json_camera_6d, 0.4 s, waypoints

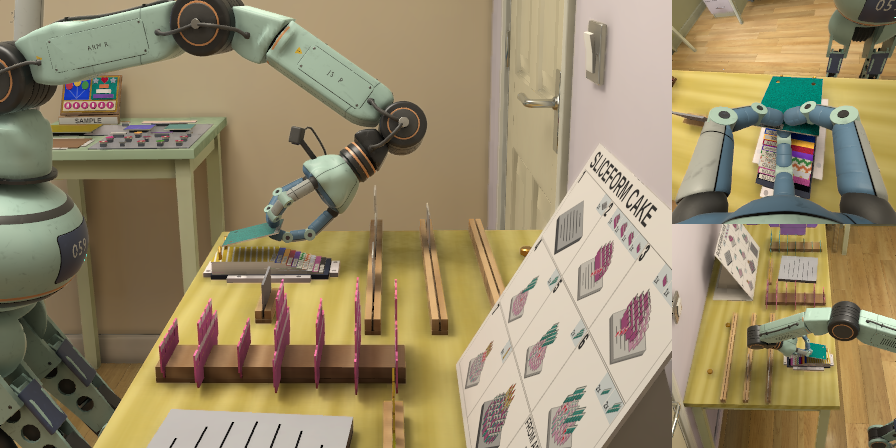R -98 5 1425, -79 60 -6, 17 32 93, 2, tips 0 -10 133, 9 3 133, -7 4 143. Base. Camera 463, -2 -96 -27
{"arm": {"position": [-0.098, 0.005, 1.425], "rotation": [-0.583, -0.731, 0.355, 0.169, 0.318, 0.933], "gripper": 0.002, "thumb": [0.000, -0.010, 0.133], "index": [0.009, 0.003, 0.133], "middle": [-0.007, 0.004, 0.143]}, "base": [0.000, 0.000, 0.000]}

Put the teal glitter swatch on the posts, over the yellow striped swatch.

{"arm": {"position": [-0.116, 0.004, 1.425], "rotation": [-0.578, -0.732, 0.360, 0.176, 0.319, 0.931], "gripper": 0.000, "thumb": [0.000, -0.009, 0.133], "index": [0.008, 0.004, 0.133], "middle": [0.001, 0.001, 0.139]}, "base": [0.000, 0.000, 0.000]}
